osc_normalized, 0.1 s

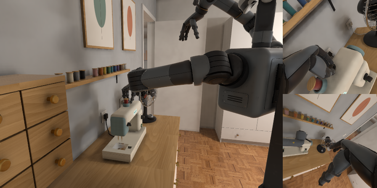R 437 -5 681, 0 0 -100, 100 0 0, 96, tips 17 -13 122, 29 106 124, 6 107 125, -18 107 121. L 719 243 281, 4 2 -100, -94 -35 -4, 13, tips 16 -30 123, 25 -60 125, 6 -60 124, -14 -43 57. Camera -319 765 585, 84 -50 -22, -51 -86 -1

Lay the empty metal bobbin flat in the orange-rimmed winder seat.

[0.000, 0.000, 0.000, 0.000, 0.000, 0.000, -1.00, 0.000, 0.000, 0.000, 0.000, 0.000, 0.000, 0.000, 0.000, 0.000, 0.000, 0.000, 0.000, 0.000, 0.000, 0.000, 0.000, 0.000, 0.000, 0.71, -0.001, 0.014, 0.000, 0.000, 0.000, 0.000, 0.000, -0.007, -0.007, 0.000, 0.000, 0.000]
